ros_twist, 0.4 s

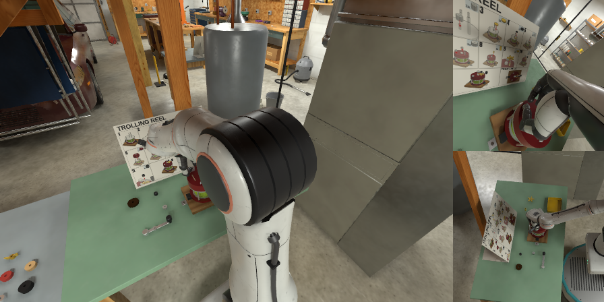R 580 -106 140, 1 -4 -100, 54 -84 4, 7, tips 24 46 154, 25 87 157, 9 62 105, -14 57 94, -31 55 84. Base. Camera 12 109 722, 64 -43 -63, -56 -83 0

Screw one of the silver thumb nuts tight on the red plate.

twist: {linear: {x: 0.002, y: 0.000, z: -0.005}, angular: {x: 0.00, y: -0.01, z: 1.02}}
gripper: {position: 0.001}
thumb: {thumb_x: 0.000, thumb_y: 0.012, thumb_z: 0.000}
index: {index_x: 0.003, index_y: -0.014, index_z: -0.002}
middle: {middle_x: 0.000, middle_y: 0.000, middle_z: 0.000}
ring: {ring_x: 0.000, ring_y: 0.000, ring_z: 0.000}
little: {little_x: 0.000, little_y: 0.000, little_z: 0.000}
cmd_vel: {linear: {x: 0.000, y: 0.000}, angular: {z: 0.000}}
